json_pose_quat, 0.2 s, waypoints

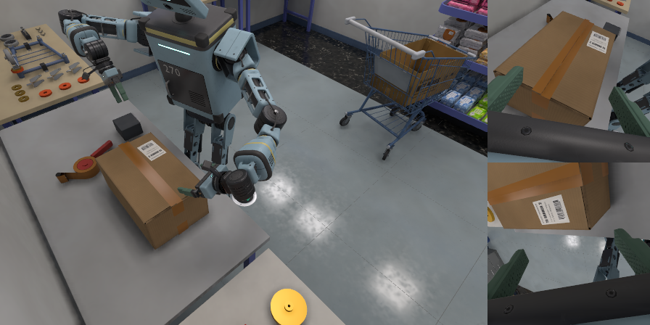R 332 -128 368, 16 51 -85, -24 -81 -53, 110. L 503 390 340, 0 -91 -42, -100 0 0, 110. Base. Camera 952 877 1098, -58 -37 -73, -53 85 -1
{"right": {"position": [0.332, -0.128, 0.368], "rotation": [0.273, -0.951, 0.138, -0.045], "gripper": 0.110}, "left": {"position": [0.503, 0.390, 0.340], "rotation": [0.382, 0.596, -0.595, 0.381], "gripper": 0.110}, "base": [0.000, 0.000, 0.000]}

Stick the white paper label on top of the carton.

{"done": true}
